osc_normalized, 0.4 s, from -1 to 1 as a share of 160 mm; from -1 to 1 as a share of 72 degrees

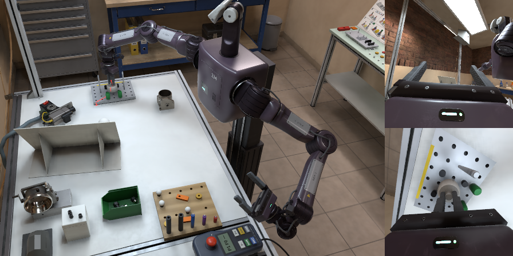R 352 -723 84, 0 0 -100, -32 95 0, 17. L 250 443 319, 45 -69 57, -84 -55 0, 110. Base. Camera 828 1052 1282, -38 -65 -65, -88 48 3

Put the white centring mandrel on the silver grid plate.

[-0.003, 0.003, -0.058, 0.000, 0.000, 0.000, 0.84, 0.000, 0.000, 0.000, 0.000, 0.000, 0.000, -1.00, 0.000, 0.000, 0.000]
